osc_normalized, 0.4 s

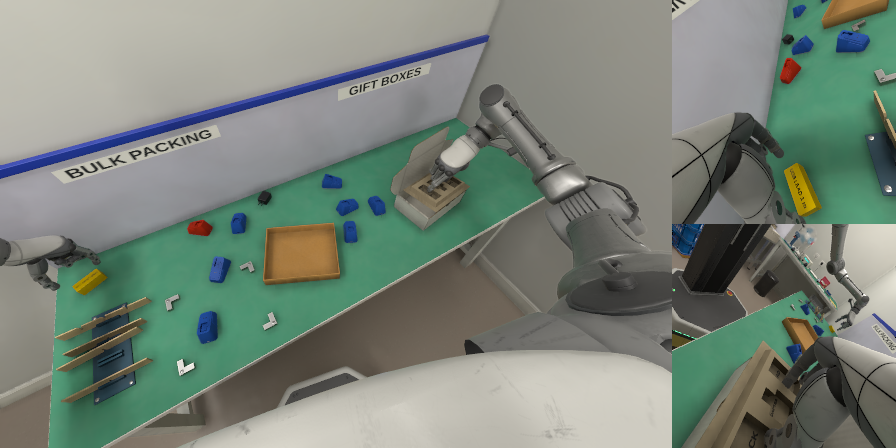R 577 -490 118, 17 13 -98, -32 95 7, 35, tips 13 14 134, 17 83 135, 7 49 68, -11 47 60. L 616 521 70, -9 11 -99, -65 75 14, 51, tips 11 -5 134, 16 -97 136, 6 -47 81, -11 -43 71. Base. Head -18 54. Camera 126 -22 700, 56 -18 -81, -30 -95 0

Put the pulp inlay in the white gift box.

[0.001, 0.002, -0.087, -0.001, 0.000, 0.004, 0.61, 0.000, 0.000, 0.000, 0.000, 0.000, 0.000, 0.000, 0.000, 0.000, 0.000, 0.000, 0.000, 0.000, 0.000, 0.000, 0.000, 0.000, 0.000, 0.01, 0.000, 0.000, 0.000, 0.000, 0.000, 0.000, 0.000, 0.000, 0.000, 0.000, 0.000, 0.000, 0.000, 0.000, 0.000, 0.000, 0.000]
